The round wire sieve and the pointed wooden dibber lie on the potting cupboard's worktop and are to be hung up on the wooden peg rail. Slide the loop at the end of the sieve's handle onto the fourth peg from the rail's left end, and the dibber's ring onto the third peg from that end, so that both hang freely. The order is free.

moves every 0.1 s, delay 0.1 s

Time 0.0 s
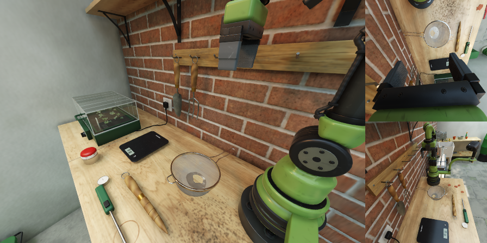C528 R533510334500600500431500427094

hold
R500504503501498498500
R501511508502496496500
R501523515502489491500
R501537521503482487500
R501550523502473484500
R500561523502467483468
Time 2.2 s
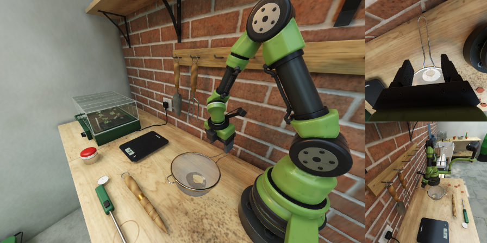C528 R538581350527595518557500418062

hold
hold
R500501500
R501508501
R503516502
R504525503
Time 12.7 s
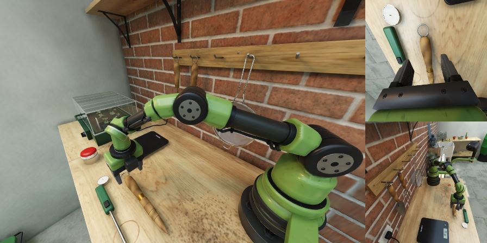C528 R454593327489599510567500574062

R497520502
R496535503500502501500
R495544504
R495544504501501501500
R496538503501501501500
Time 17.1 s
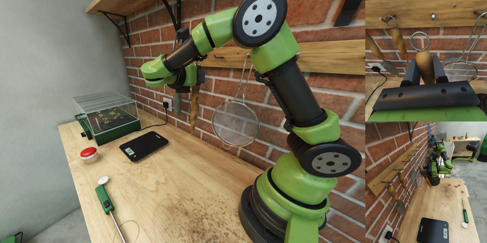C528 R516518367564512576577489437031

R517486508510504501500
R511492506
R506496503503501500500
hold
hold
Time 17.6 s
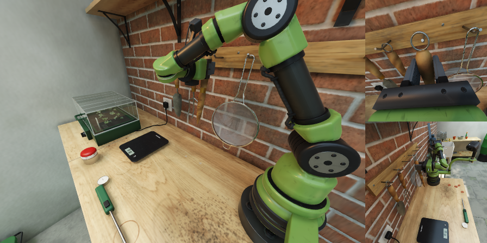C528 R523512370568503573573500432031

hold
R506503507501500499500
R512505513502500498500
R519508520503500497500
R522510523504500496500
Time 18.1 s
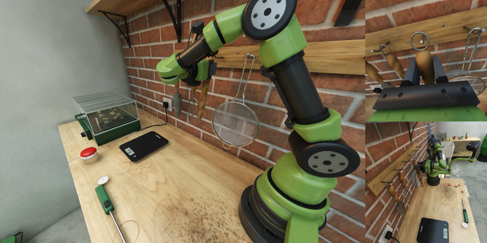C528 R525513372569500573573500431031

R522511523504500496500
R520511521504500496500
R517509518504500496500
R515508516503500496500
R512506512503500497500
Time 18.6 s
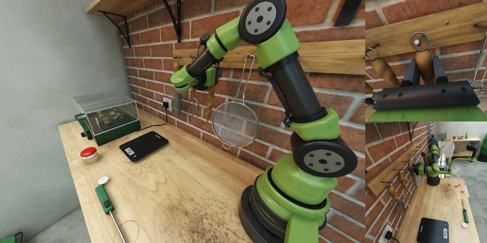C528 R533516380569493572573500431031

R508504509
R505502505
hold
hold
hold
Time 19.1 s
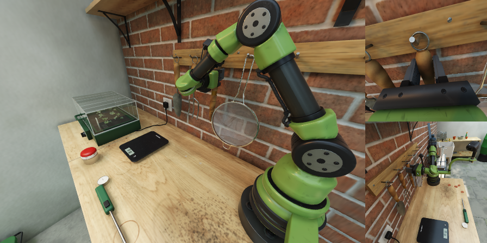C528 R536518383568490572573500431031

hold
R500500500500500500532
hold
hold
hold
hold
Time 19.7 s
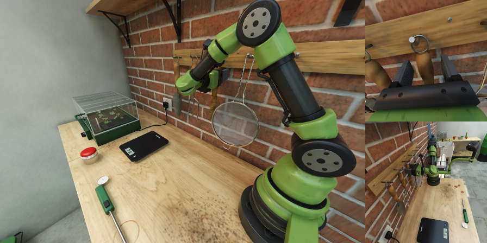C528 R536518383568490572573500431063

hold
R497500497
R493500493
R485500485
R477500476
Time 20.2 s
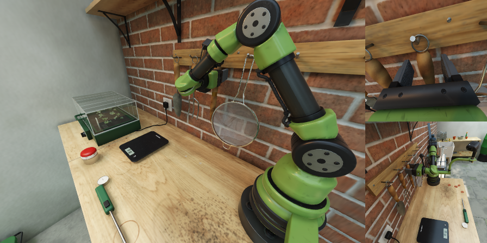C528 R535518382568490572573500431063

R470500468
R466500464
R469500467
R474500473
R483501481
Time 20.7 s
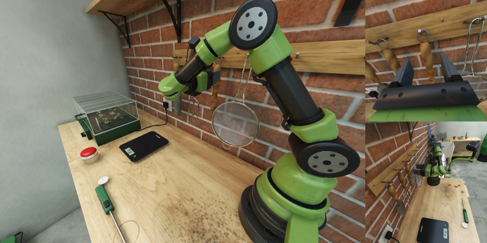C528 R524518371568490572573500431063

R490500489
hold
hold
hold
hold
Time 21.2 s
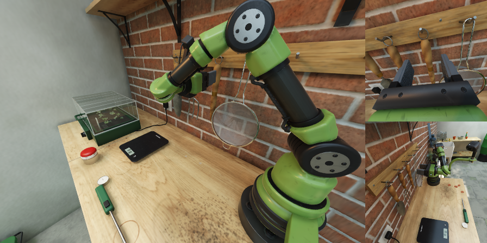C528 R520518367568490572573500431063

hold
hold
hold
hold
hold
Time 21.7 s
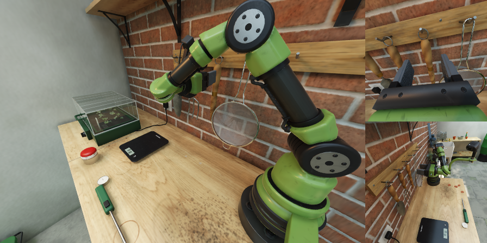C528 R520518367568490572573500431063

hold
hold
hold
hold
hold
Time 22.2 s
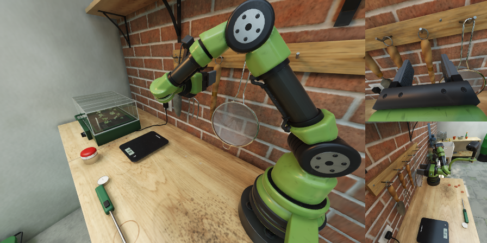C528 R520518367568490572573500431063

hold
hold
hold
hold
hold
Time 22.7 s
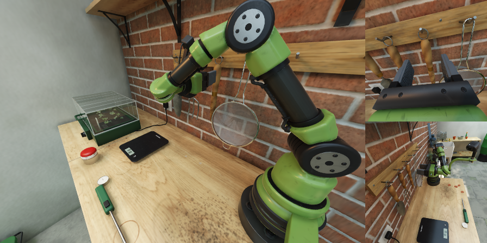C528 R520518367568490572573500431063

done
